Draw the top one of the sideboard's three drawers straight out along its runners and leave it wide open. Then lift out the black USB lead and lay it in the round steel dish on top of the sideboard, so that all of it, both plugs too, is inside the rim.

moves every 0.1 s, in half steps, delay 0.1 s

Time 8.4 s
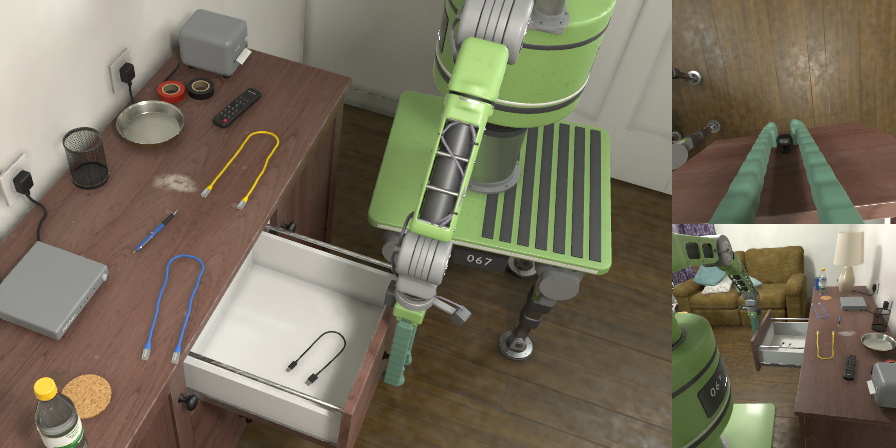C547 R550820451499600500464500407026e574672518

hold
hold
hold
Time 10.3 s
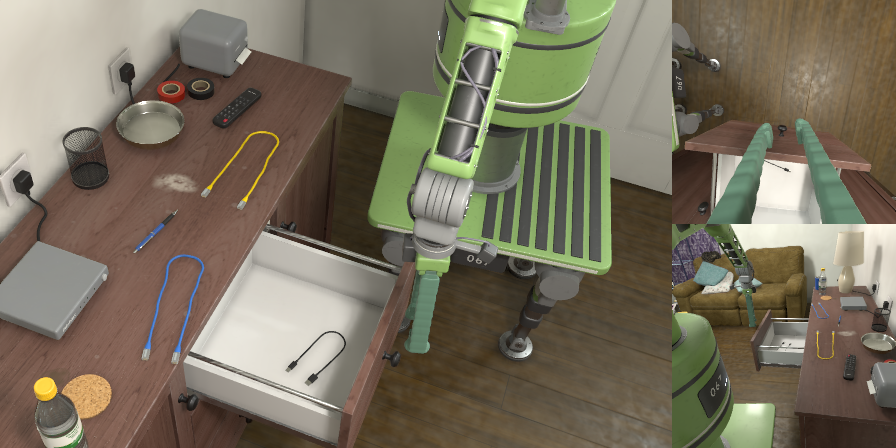C547 R553781450502600498498498400049e575635520

R424460520503468505500
R404484528504472501513
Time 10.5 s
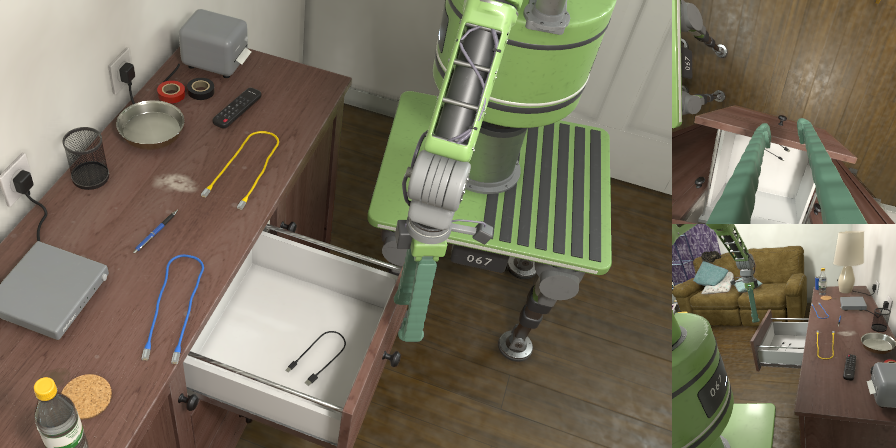C547 R542776453500600500514500401062e572632522

R397498529502474500500
R399504529500474500511
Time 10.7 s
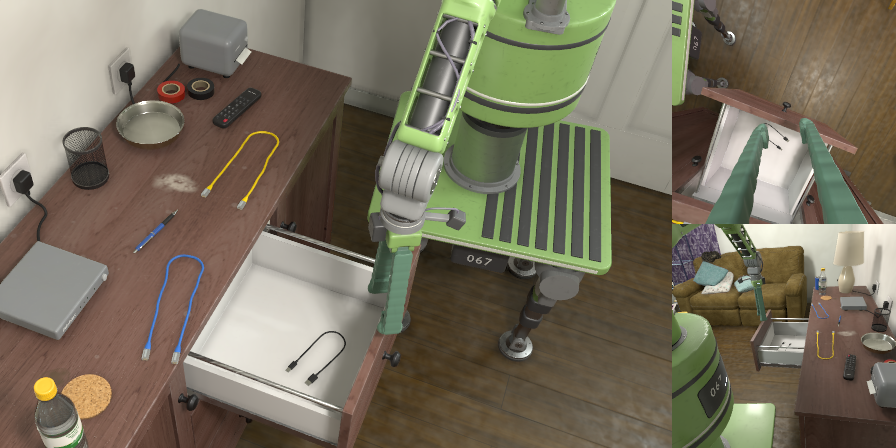C547 R534776455500600500521500402068e566634524

R404520528500472500500
R410540525500468502506
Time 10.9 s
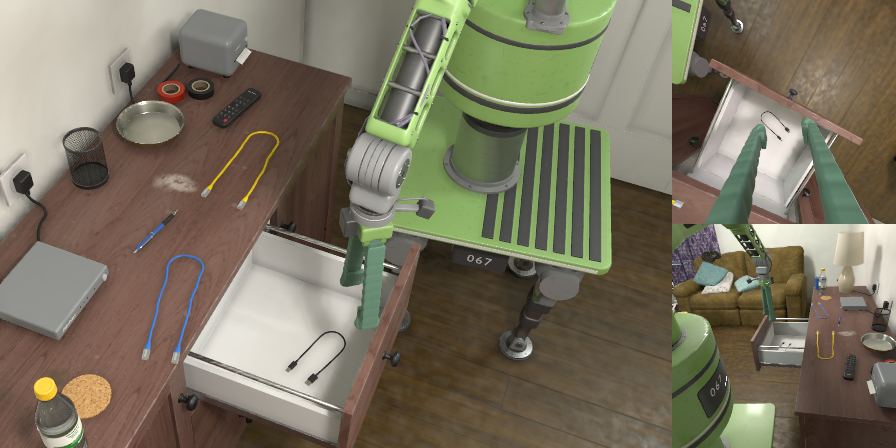C547 R523777458501600500531500405076e560637527

R432566520500466502500
R454584512500466502500
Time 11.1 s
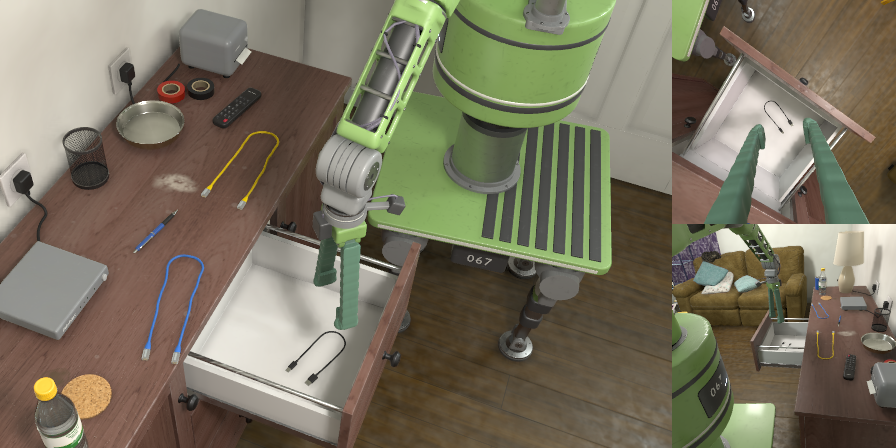C547 R514787461501600500546500411079e555645528

R476600505500466502500
R492606500500468502500
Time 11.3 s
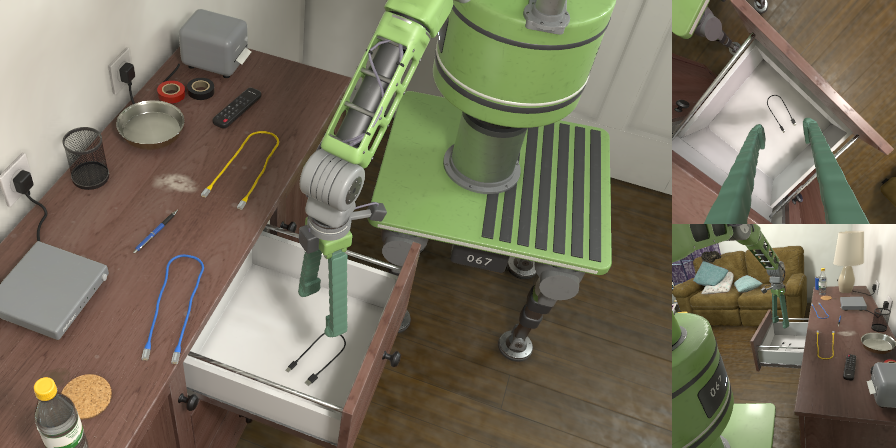C547 R512798462501600501558500418079e553656528

R498606500500470502500
R500604498497470503500
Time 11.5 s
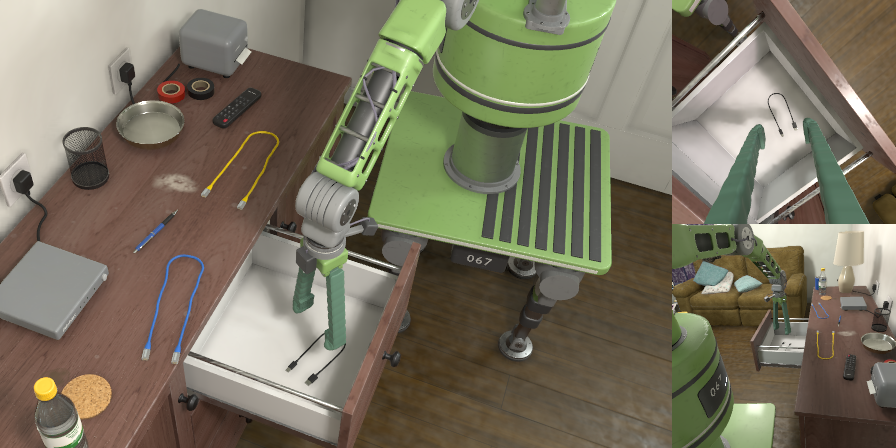C547 R511807462501600501564500424079e553669528

R500596498498474502500
R500582498498478502500
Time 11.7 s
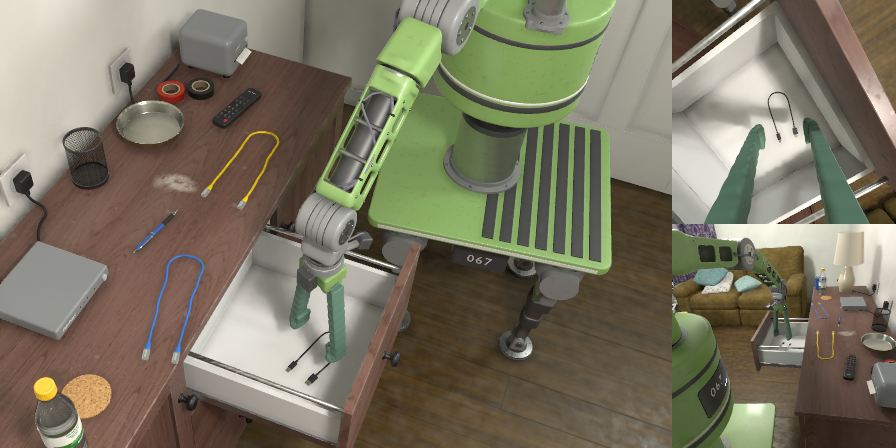C547 R512817462501600501572500431079e554682529

R498560498498484502500
R499538496498490502500
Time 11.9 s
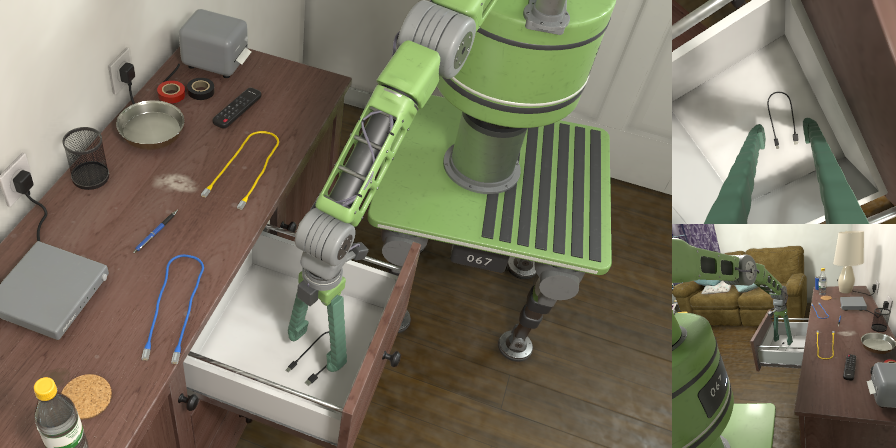C547 R512824462501600501577500436079e556693532

R498518498
hold
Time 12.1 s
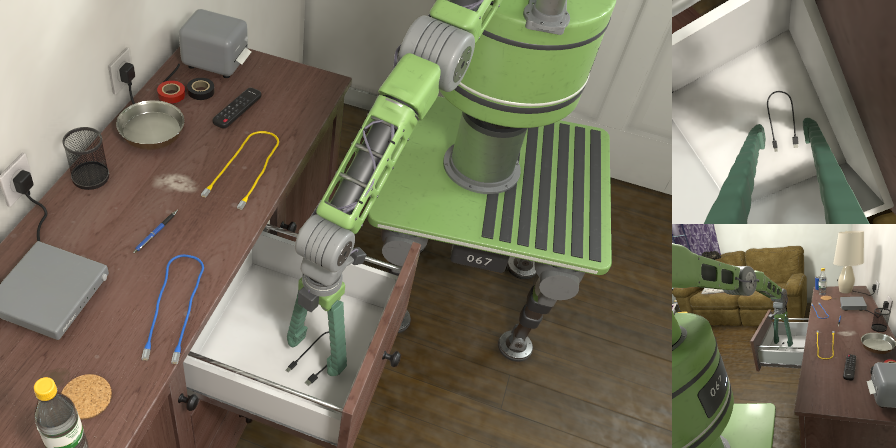C547 R512827462500600500578500437079e557698534

hold
hold
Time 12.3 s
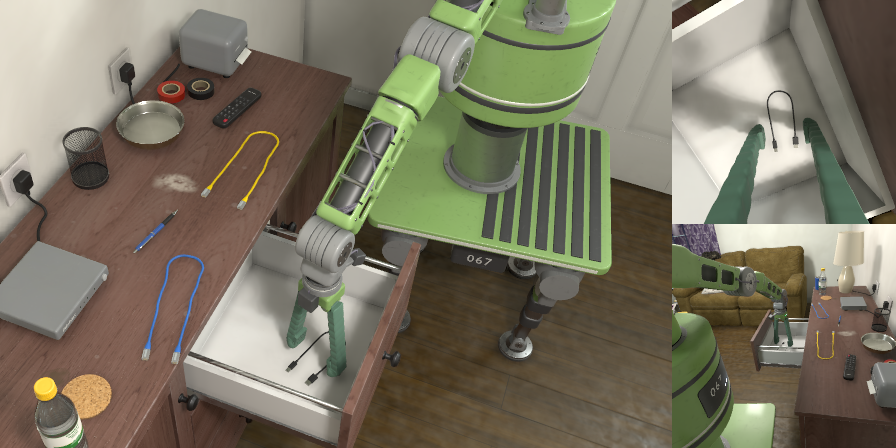C547 R511827462500600500578500437079e557698533

R500502498
R500510500e512554519
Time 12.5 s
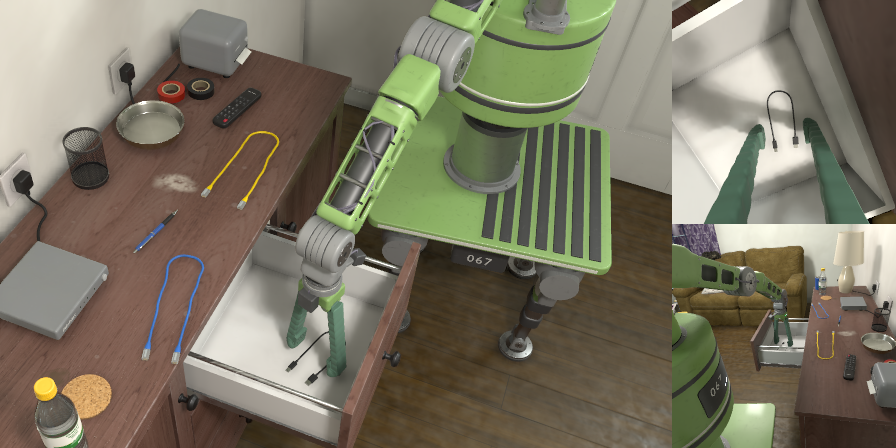C547 R511827461500600500578500437079e557699534

Re514558521
hold
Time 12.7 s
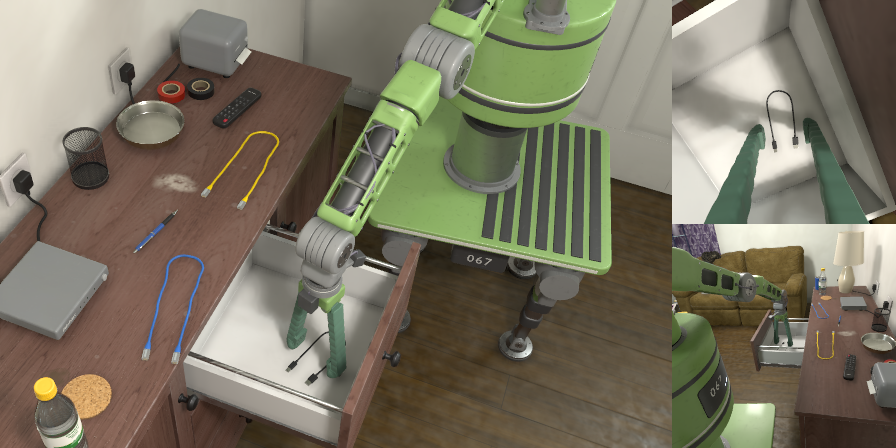C547 R511828462500600500578500437079e558706536

hold
hold
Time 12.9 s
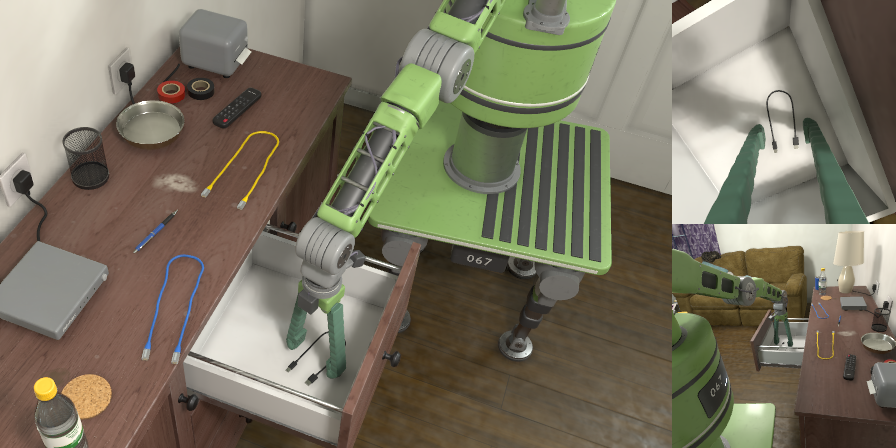C547 R511828462500600500578500437079e558706536

R500502500
hold
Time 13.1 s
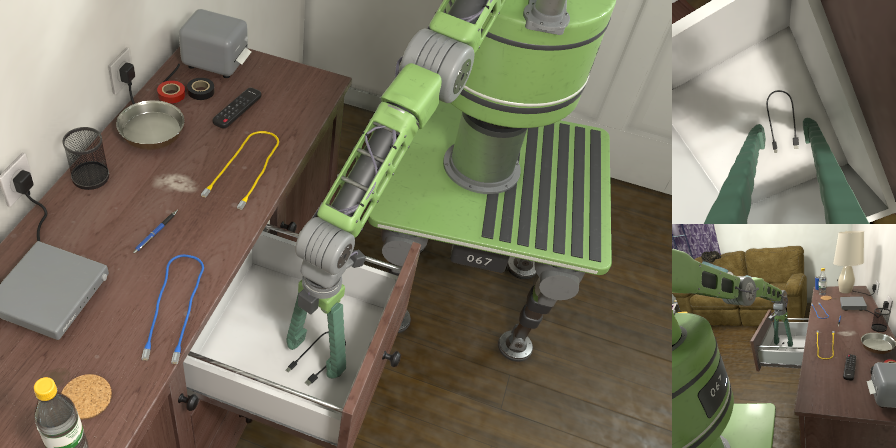C547 R512828462500600500578500437079e558706536

hold
R498504498500500502500e499486496
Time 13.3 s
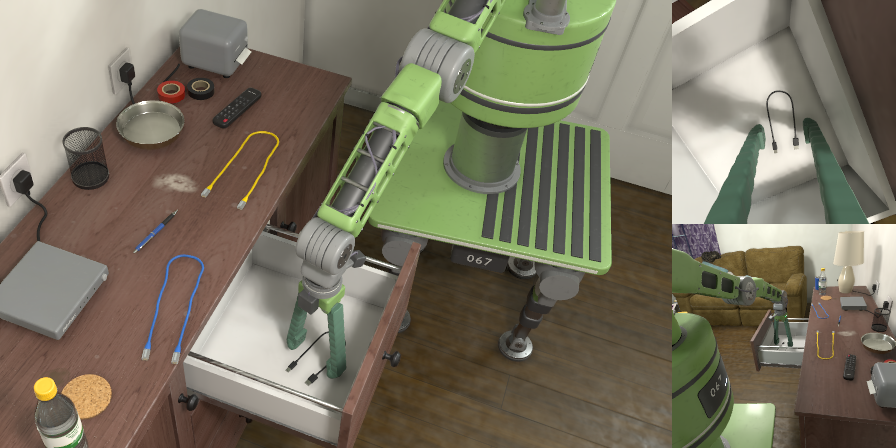C547 R512828462500600500578500437079e558706536

R498510498498500502500e494466489
R500510500498500502500
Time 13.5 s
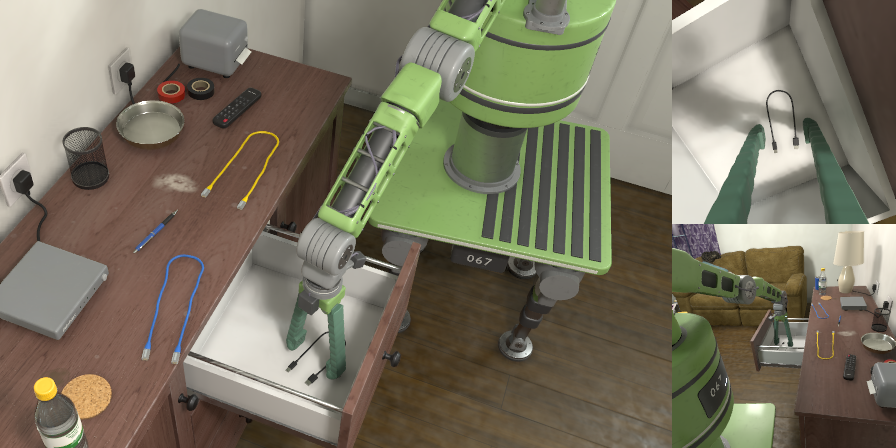C547 R511829461499600499578500437079e558702535

R501510504498500502500
R502510502497500503500
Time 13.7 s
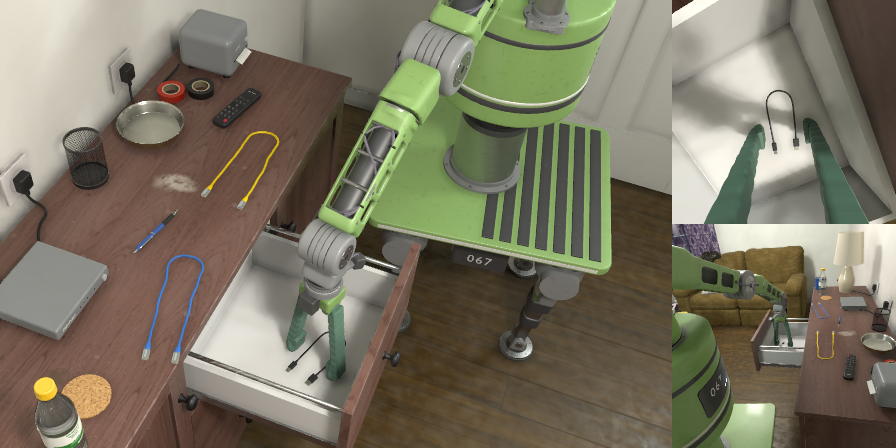C547 R512830462499600498578500437079e557698533

R500510500
R500512500498498502500
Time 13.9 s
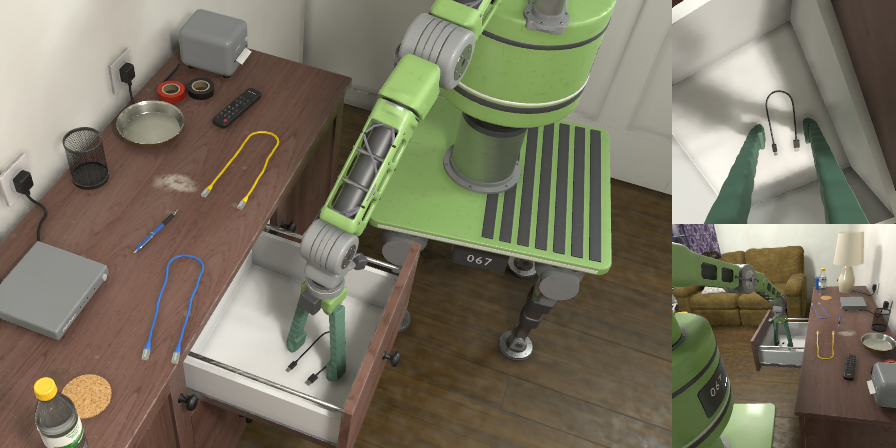C547 R512831462498600497578500437079e557696533

R500500500500500500500
hold
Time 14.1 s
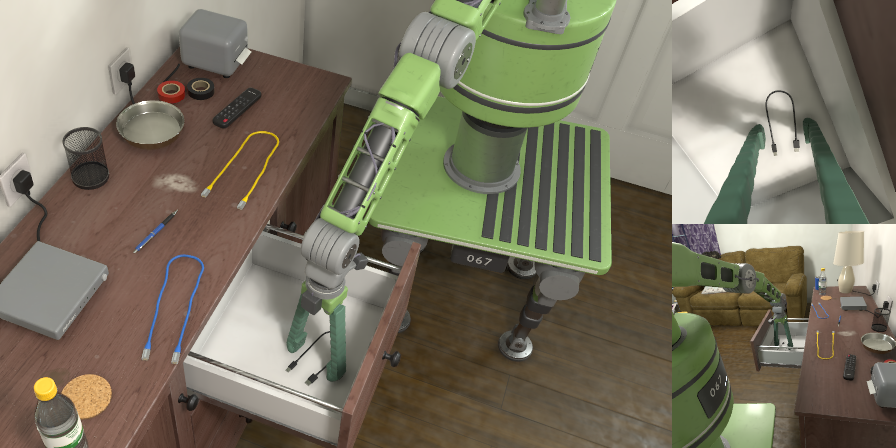C547 R512831462498600498578500437078e556695532

hold
hold
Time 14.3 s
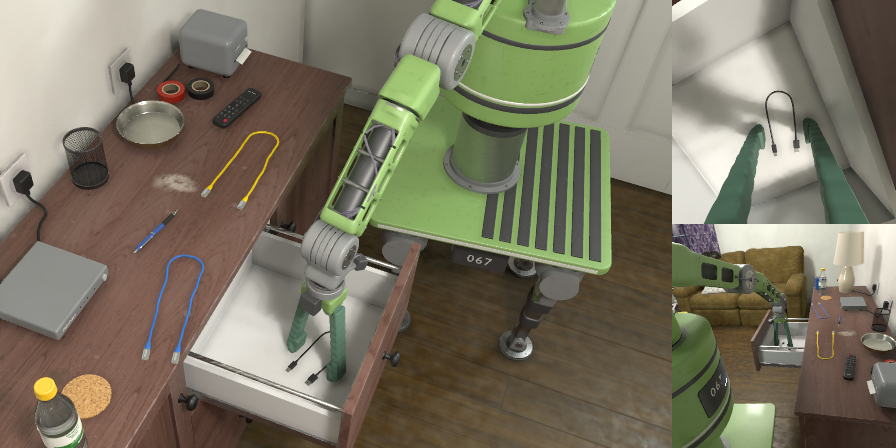C547 R512831462498600498578500437079e557696533

hold
hold
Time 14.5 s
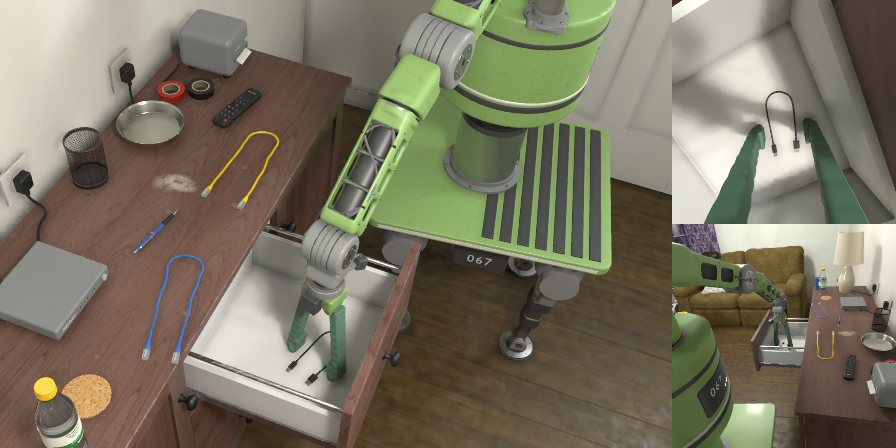C547 R512831462498600498578500437079e556696533

R498502500
R498502500500500500460
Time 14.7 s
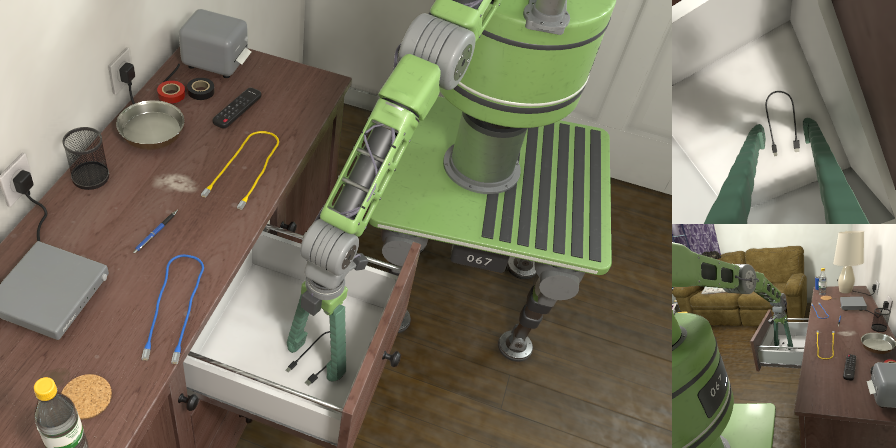C547 R512831462498600497578500437079e557697533

R500502500500500500460
R500502500500500500460
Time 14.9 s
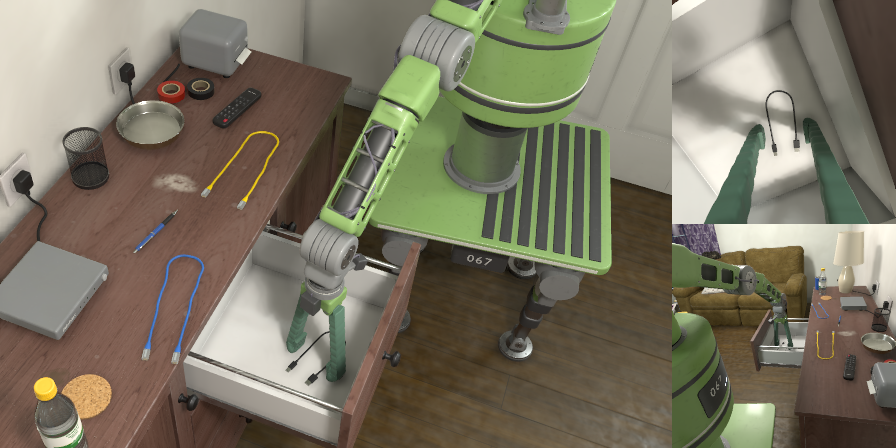C547 R511831462498600497578500437078e557697533

hold
hold
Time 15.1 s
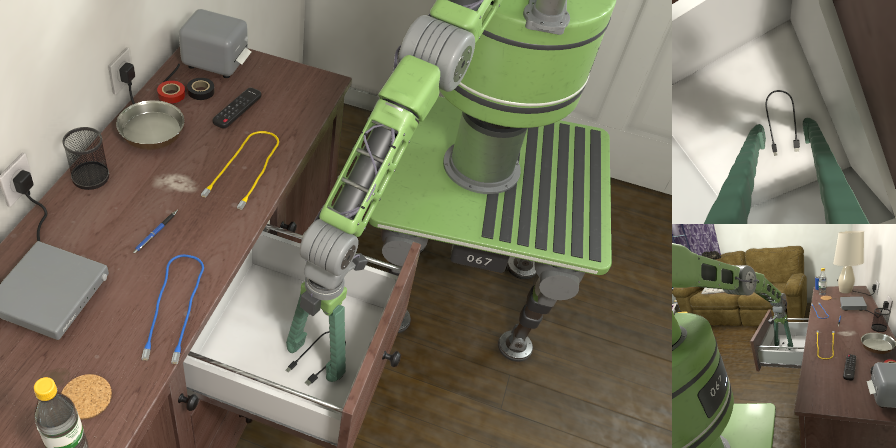C547 R511831462498600497578500437070e557697533

R500502500500500500460
R500504502500500500460
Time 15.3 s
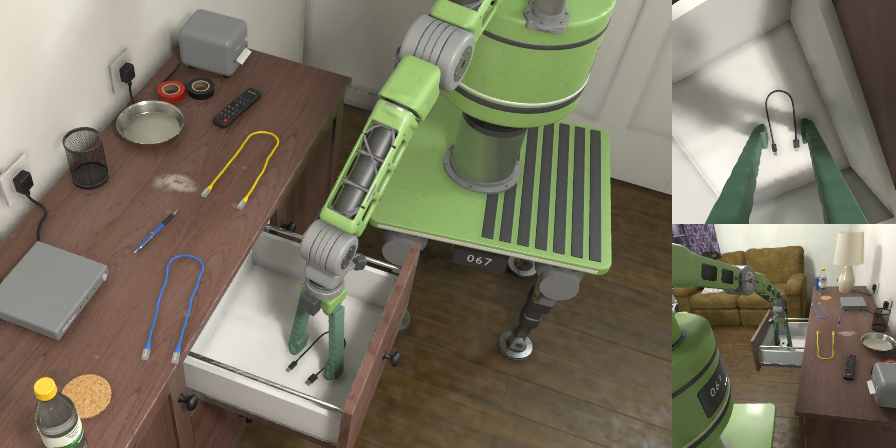C547 R511831462498600497578500437058e557697533

R502504500500500500460
R502504500500500500490
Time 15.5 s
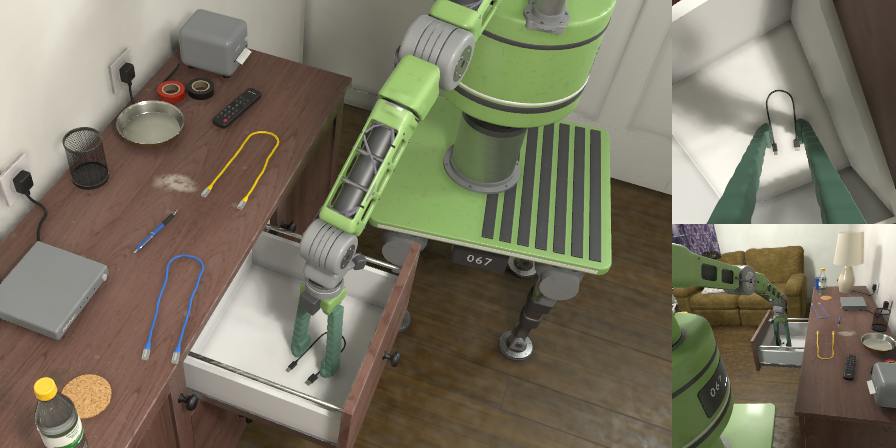C547 R511831462498600497578500437041e556697533

R502506500500500500490
R502506500500500500490
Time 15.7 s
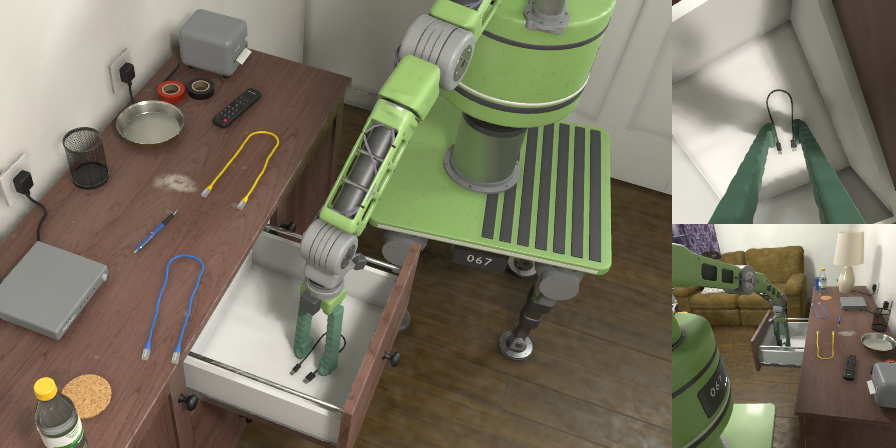C547 R511831462498600497578500437031e556697533

R502506500500500500490
R500506502500500500490
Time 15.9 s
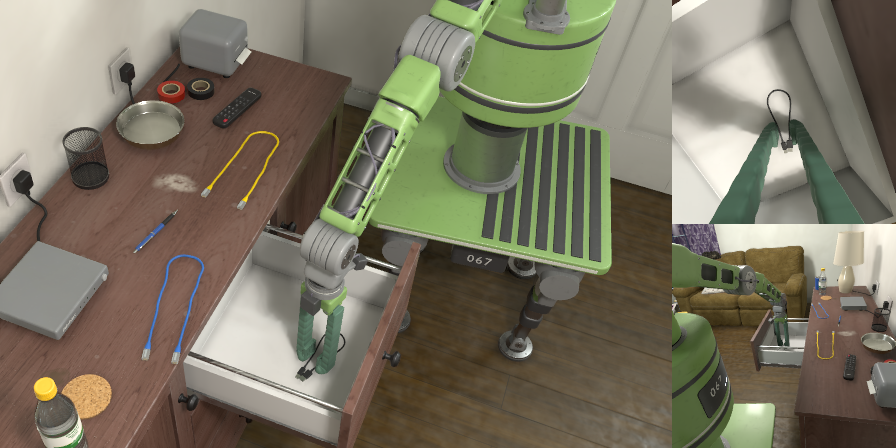C547 R512831461498600497578500437021e557697533

R500506502500500500490
R502506502500500500491
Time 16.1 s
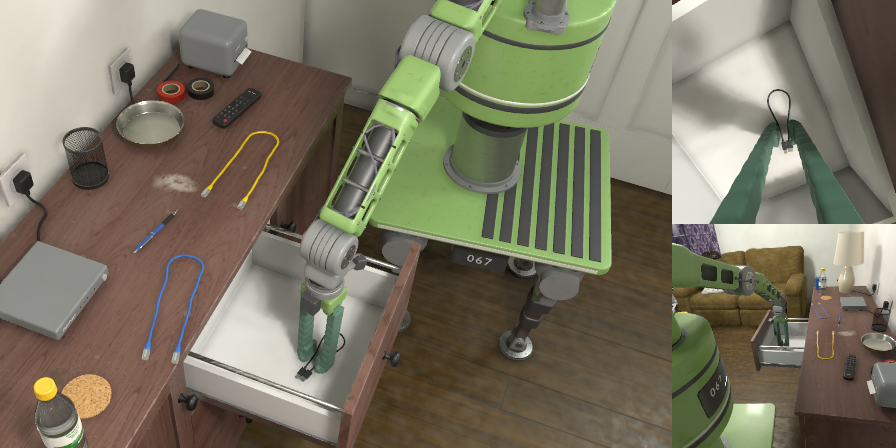C547 R511831461498600497578500437011e557697533

R502506502500500500494
hold
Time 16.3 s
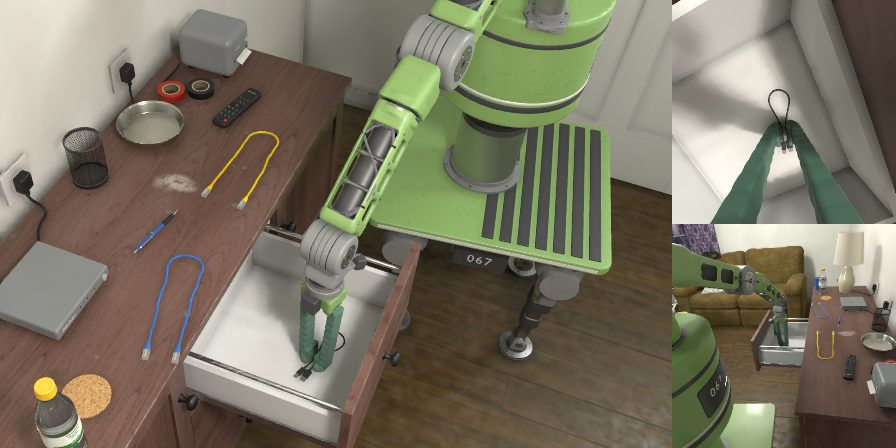C547 R511831462498600497578500437002e557697533

hold
hold
